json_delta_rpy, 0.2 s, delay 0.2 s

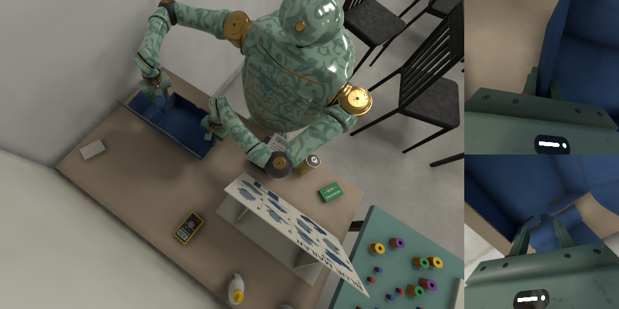R 419 -376 109, 8 6 -99, 97 -24 6, 48. L 398 -99 48, 27 2 -96, 11 -99 1, 18. Base. Camera 662 173 897, -31 -18 -93, -65 76 7

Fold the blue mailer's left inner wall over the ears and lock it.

{"right": {"position": {"x": -6.5, "y": -6.4, "z": 4.6}, "rotation": {"roll": 4.3, "pitch": -1.8, "yaw": -18.0}}, "left": {"position": {"x": 1.3, "y": 0.3, "z": -1.9}, "rotation": {"roll": -0.6, "pitch": 0.5, "yaw": -0.6}, "grip": 0.06}}
